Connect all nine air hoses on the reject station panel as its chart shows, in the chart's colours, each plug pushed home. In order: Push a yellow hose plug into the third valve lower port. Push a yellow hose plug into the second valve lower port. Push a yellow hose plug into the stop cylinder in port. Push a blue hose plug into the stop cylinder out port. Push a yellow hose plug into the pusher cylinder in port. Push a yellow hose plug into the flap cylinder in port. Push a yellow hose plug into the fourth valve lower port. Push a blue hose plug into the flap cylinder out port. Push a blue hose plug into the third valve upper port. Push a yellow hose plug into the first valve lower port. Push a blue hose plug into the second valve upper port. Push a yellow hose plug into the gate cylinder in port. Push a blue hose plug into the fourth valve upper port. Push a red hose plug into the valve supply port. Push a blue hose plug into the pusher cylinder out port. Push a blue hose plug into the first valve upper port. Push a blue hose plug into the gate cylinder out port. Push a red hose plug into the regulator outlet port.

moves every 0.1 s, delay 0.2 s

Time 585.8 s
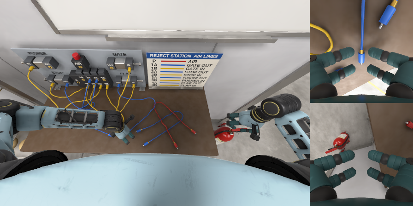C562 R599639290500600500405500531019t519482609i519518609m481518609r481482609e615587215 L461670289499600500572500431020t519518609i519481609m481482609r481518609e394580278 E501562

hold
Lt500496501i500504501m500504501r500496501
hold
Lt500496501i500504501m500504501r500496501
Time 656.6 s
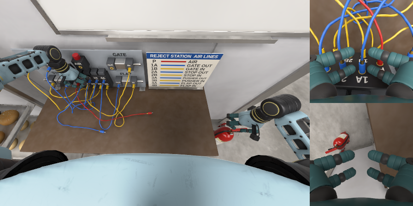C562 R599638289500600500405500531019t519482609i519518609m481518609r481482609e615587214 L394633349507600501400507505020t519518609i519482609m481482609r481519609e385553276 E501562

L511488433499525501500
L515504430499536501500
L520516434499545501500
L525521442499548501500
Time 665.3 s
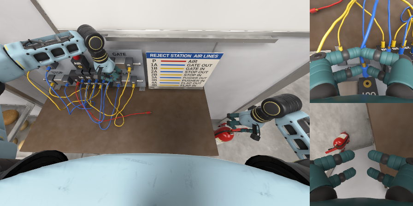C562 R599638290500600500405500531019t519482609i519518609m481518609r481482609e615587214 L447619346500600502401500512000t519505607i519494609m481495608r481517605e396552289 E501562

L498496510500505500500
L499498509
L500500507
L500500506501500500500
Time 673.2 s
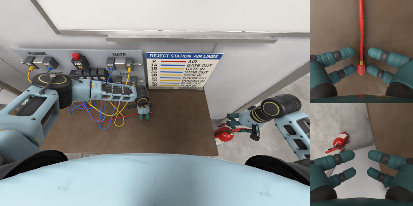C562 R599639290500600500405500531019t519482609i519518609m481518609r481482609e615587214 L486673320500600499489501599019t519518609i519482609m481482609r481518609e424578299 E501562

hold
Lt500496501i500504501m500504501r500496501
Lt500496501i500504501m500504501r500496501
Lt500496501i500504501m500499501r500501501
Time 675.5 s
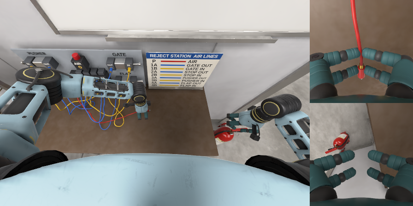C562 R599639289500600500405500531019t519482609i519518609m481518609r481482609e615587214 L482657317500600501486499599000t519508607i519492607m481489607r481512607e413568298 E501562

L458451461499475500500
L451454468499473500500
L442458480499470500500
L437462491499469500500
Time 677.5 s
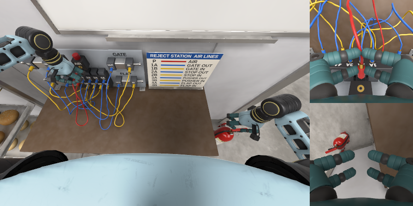C562 R599639289500600500405500531019t519482609i519518609m481518609r481482609e615587214 L404617343501600500400501502000t519507607i519492607m481489607r481512607e382551271 E501562

L500500502
hold
hold
hold
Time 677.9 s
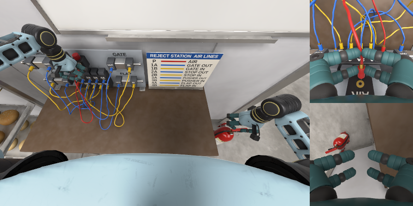C562 R599639290500600500405500531019t519482609i519518609m481518609r481482609e615587214 L404618347500600501400500502000t519507607i519492607m481489607r481512607e383551273 E501562

hold
hold
L501499499
hold
hold
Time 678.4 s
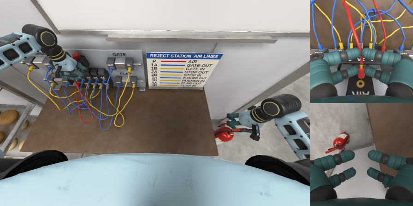C562 R599639290500600500405500531019t519482609i519518609m481518609r481482609e615587215 L404618347500600502400500502000t519507607i519492607m481489607r481512607e383551273 E501562

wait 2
L501499503501499500500
L501499507
L501499509
L501499509501500500500
L500499507
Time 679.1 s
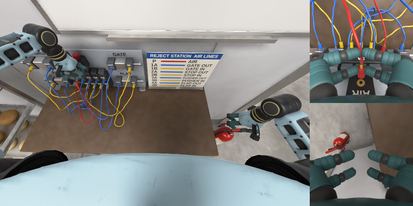C562 R599639290500600500405500531019t519482609i519518609m481518609r481482609e615587215 L405618349500600502400500501000t519507607i519492607m481489607r481512607e384551275 E501562

L500499506
L500499506
L500500507
L500501509
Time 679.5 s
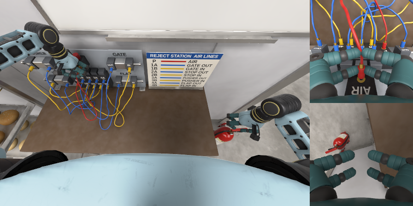C562 R599639290500600500405500531019t519482609i519518609m481518609r481482609e615587215 L405618351500600503400500501000t519507607i519492607m481489607r481512607e385551277 E501562

L501501510
L501501511
L500501512
L500501512
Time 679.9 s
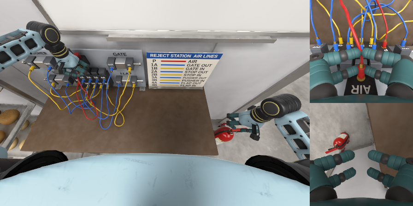C561 R599638290500600501405500531019t519482609i519518609m481518609r481482609e615587216 L405618354500600503400500501000t519507607i519492607m481489607r481512607e387552280 E501562

hold
hold
hold
hold
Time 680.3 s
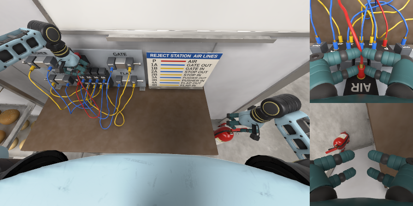C561 R599638290500600501405500531019t519482609i519518609m481518609r481482609e615587217 L404618355500600504400500501000t519507607i519492607m481489607r481512607e387552281 E501562

hold
L500501505
L500501502
L500501500
L500501499
L501501499
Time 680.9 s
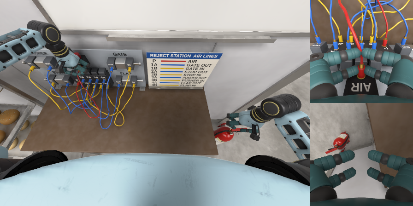C562 R599639290500600500405500531019t519482609i519518609m481518609r481482609e615587216 L405618354500600504400500501000t519507607i519492607m481489607r481512607e386552279 E501562

Lt500490492
Lt500494495i500511491m500511492r500489492
Lt500503500i500500499m500502499r500498499
Lt500510502i500491502m500494502r500505502
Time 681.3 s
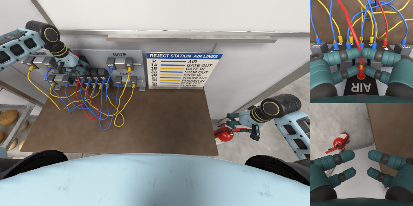C562 R599639290500600500405500531019t519482609i519518609m481518609r481482609e615587215 L405618353500600504400500501000t519507607i519492607m481489607r481512607e386552278 E501562

Lt500511502i500490502m500493502r500506502
L500501499t500509502i500490502m500493503r500506503
Lt500504501i500495501m500496501r500505502
Lt500501500i500499500m500499500r500502500
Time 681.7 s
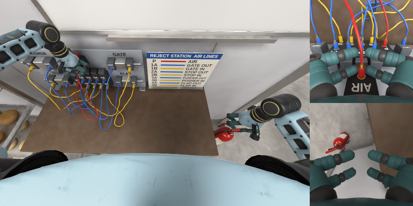C562 R599639290500600500405500531019t519482609i519518609m481518609r481482609e615587215 L405618353500600503400500501018t519518609i519483609m481483609r481517609e386552278 E501562

Lt500499500r500500499
Lr500499500
Lr500499500
hold
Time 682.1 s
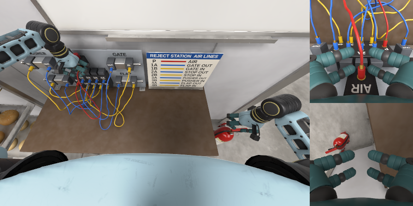C562 R599639290500600500405500531019t519482609i519518609m481518609r481482609e615587214 L405618353500600503400500501020t519518609i519482609m481482609r481518609e386552278 E501562

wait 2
L500489495
L499479489
L495470475
L490468459
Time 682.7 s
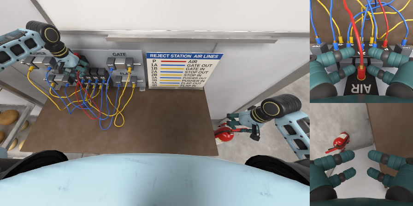C562 R599639289500600500405500531019t519482609i519518609m481518609r481482609e615587214 L405617352500600503400500501020t519518609i519482609m481482609r481518609e385551276 E501562

L484474441499498500500
L479483429498495500500
L476492423497493499500
L475496422497491499500
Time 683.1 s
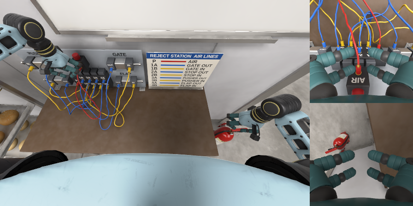C562 R599639289500600500405500531019t519482609i519518609m481518609r481482609e615587214 L400606335500600504400500499020t519518609i519482609m481482609r481518609e377550260 E501562

Re500500502 L477498426497492499500e494509428
L479499433497493500500e501512436
L484499447497495500500e504510449
L489500461
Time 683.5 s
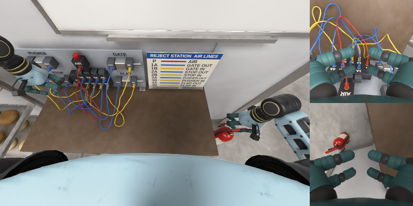C562 R599639290500600500405500531019t519482609i519518609m481518609r481482609e615587215 L392605310500600502401500490020t519518609i519482609m481482609r481518609e374553235 E501562

L494500478
L497500489
hold
hold
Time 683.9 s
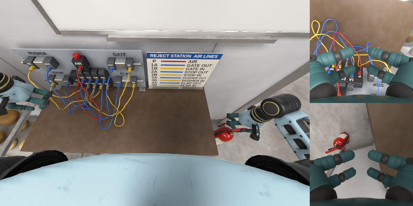C562 R599639290500600500405500531019t519482609i519518609m481518609r481482609e615587215 L389605300500600500401500487020t519518609i519482609m481482609r481518609e376554225 E501562

hold
hold
hold
hold
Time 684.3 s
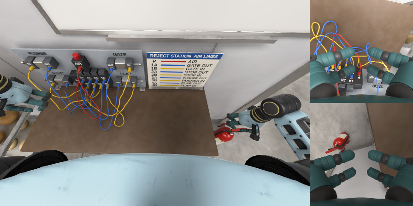C562 R599639290500600500405500531019t519482609i519518609m481518609r481482609e615587215 L388605300500600500401500487020t519518609i519482609m481482609r481518609e376554225 E501562

hold
hold
hold
hold
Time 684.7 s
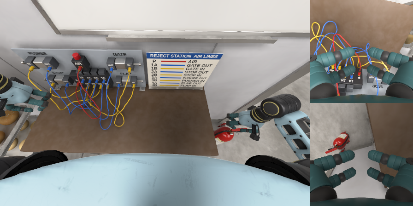C562 R599639290500600500405500531019t519482609i519518609m481518609r481482609e615587215 L388605300500600500401500487020t519518609i519482609m481482609r481518609e376554225 E501562

hold
hold
hold
hold
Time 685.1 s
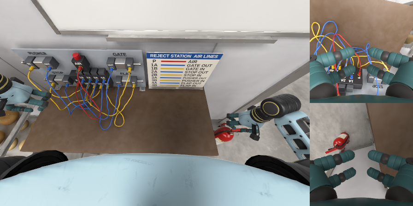C562 R599639290500600500405500531019t519482609i519518609m481518609r481482609e615587215 L388605300500600500401500487020t519518609i519482609m481482609r481518609e376554225 E501562

done
